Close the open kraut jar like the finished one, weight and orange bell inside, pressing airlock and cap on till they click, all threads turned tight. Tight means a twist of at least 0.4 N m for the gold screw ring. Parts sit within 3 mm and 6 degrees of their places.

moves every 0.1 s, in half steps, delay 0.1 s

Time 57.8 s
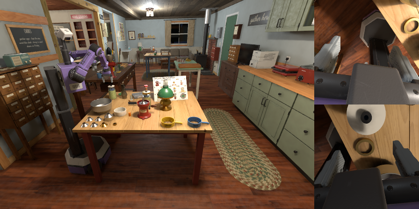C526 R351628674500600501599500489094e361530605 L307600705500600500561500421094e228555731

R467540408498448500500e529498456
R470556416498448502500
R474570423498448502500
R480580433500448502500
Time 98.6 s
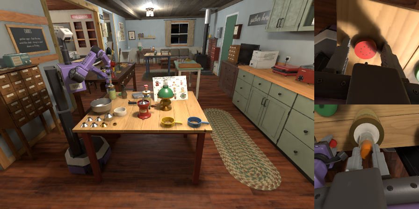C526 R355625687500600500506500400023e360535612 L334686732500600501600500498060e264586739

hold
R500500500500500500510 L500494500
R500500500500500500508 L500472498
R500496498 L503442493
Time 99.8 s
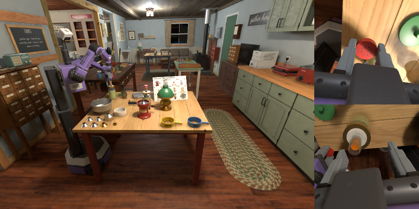C526 R361613679500600500506500400077e363528598 L338656722501600501600499498039e261571738

R579474374e530488377 L536364428
R578488372e528498377 L537366426
R577510374e528508385 L542374419498498500500
R574530381e528518395 L547384412
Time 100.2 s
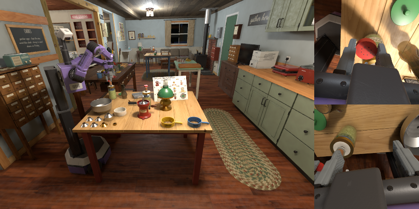C526 R374607659500600501506501400094e368525579 L344633711500600501600500497039e266561735

R558548404e526524422 L549412402
R540558432e524524451 L547446400
R523546461 L539488412
R511528482 L528518432
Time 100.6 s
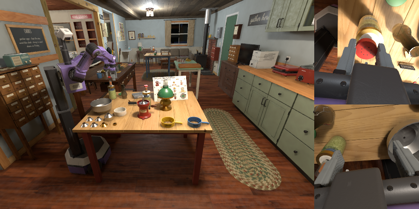C526 R383611644500600501506501400094e372528565 L351619699500600500600500498039e275554730

L517528460
hold
hold
L499502496
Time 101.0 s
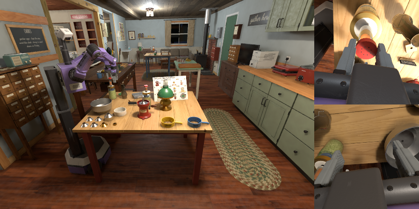C526 R386616640500600501506501400094e373529564 L355620688500600500600500498039e282555727

hold
hold
L497510496512500500500
L495518493524500500500
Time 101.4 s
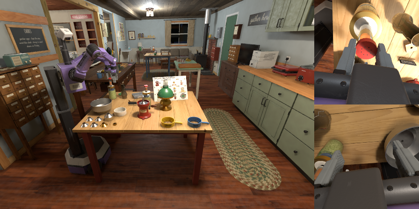C526 R386616640500600500506500400094e373529564 L355621688500600500600500498039e282555727

L494524491533500500500
L499522492533500500500
L499518496524500500500
L500514500
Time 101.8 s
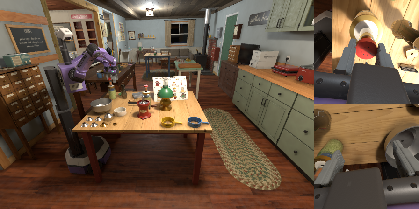C526 R386616640500600500506500400094e373529564 L355623687500599513600500499039e285552723

L499508506
L499504508
L500502510
L499502508
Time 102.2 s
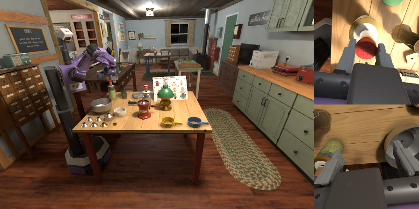C526 R386616640500600500506500400094e373529564 L355625687500598519600500499039e287552722

L501504506496500501500
L501506504492500499500
L500508502486500501500
L500508500478500500500
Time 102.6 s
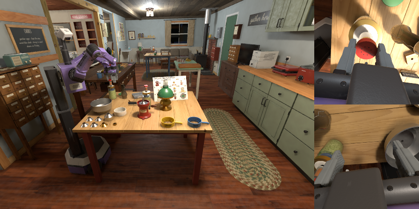C526 R386616640500600501506501400094e373529564 L355626688500598518600500498039e286552723

L500510500474500501500
L500508498472500501500
L500506498480500500500
hold
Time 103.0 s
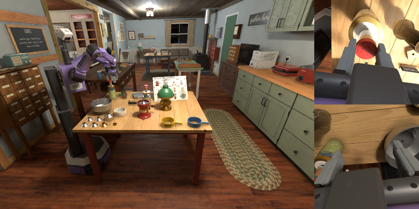C526 R386616640500600500506500400094e373529564 L355627688500600506600500498039e284556726

L500502498494500499500
hold
hold
hold
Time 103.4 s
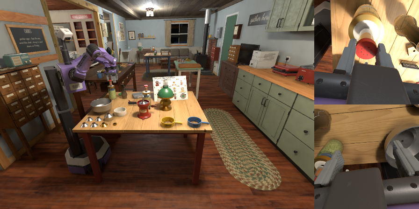C526 R386616640500600500506500400094e373529564 L355628688500600500600500498039e282558728

L500508500
L500516500
L500522500
L500528500
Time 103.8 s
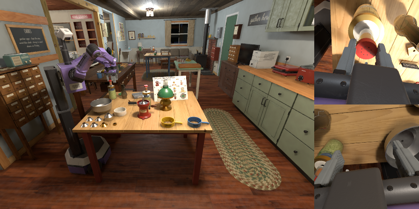C526 R385616640500600500506500400094e373529564 L355628688500600500600500498039e282558728

hold
L498528500
hold
hold
hold
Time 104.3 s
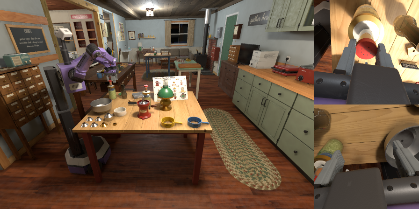C526 R385616640500600501506501400094e373529564 L355628688501600500600499499039e283558728

L500514500
L500504500
L500500500
L500500500500500502517
R500500500
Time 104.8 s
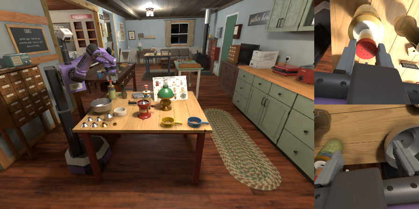C526 R385616640500600500506500400094e373529564 L355628688500600500600500499039e282558728

hold
hold
L500496498
L500474498
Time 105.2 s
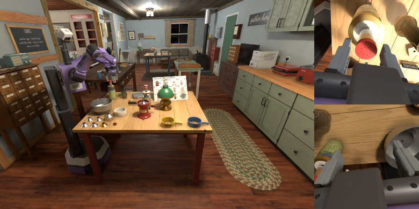C526 R385616640500600500506500400094e373529564 L355628688500600500600500498056e283558728

L498444498
L495406493
L487380486500500500519
L475366472e477446484
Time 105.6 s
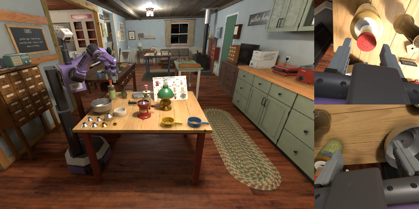C526 R386616640500600500506500400094e373529564 L355620687500600500600500499056e282555727

L464370458500500500533
L453398445
L450434438
L455478443
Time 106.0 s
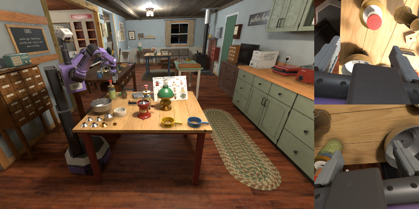C526 R385616640500600500506500400094e373529564 L349601681500600500600500499094e278547725

L463510454
L477522472
hold
hold
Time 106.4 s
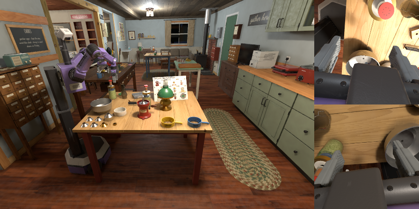C526 R385616640500600500506500400094e373529564 L344601674500600501600500499094e277546724

hold
hold
hold
hold
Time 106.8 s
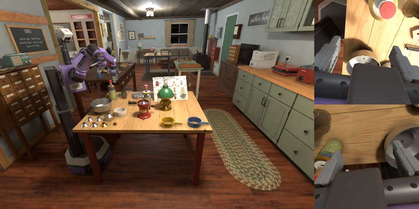C526 R385616640500600500506500400094e373529564 L344602674500600500600500499094e277546724

hold
hold
hold
hold
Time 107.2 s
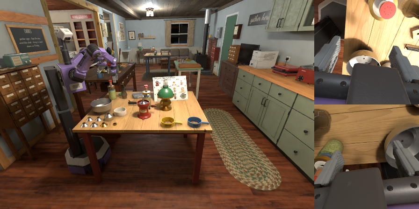C526 R385616640500600500506500400094e373529564 L344602674500600500600500499094e277546724

done
